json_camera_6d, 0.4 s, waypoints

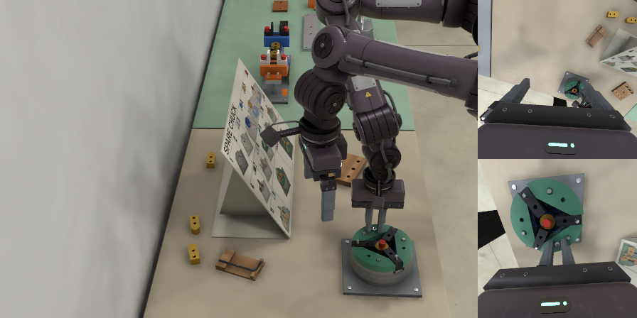R 307 151 1536, 5 79 61, -99 -1 11, 15. L 142 60 1215, 6 79 61, -16 -59 79, 110. Base. Camera 1161, -5 -79 -61
{"right": {"position": [0.307, 0.151, 1.536], "rotation": [-0.092, 0.614, -0.784, -0.994, -0.014, 0.106], "gripper": 0.015}, "left": {"position": [0.142, 0.060, 1.215], "rotation": [-0.985, 0.144, -0.098, -0.164, -0.593, 0.788], "gripper": 0.110}, "base": [0.000, 0.000, 0.000]}

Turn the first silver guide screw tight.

{"right": {"position": [0.307, 0.152, 1.537], "rotation": [-0.073, 0.614, -0.786, -0.996, -0.001, 0.091], "gripper": 0.000}, "left": {"position": [0.142, 0.060, 1.215], "rotation": [-0.985, 0.144, -0.097, -0.164, -0.592, 0.789], "gripper": 0.110}, "base": [0.000, 0.000, 0.000]}
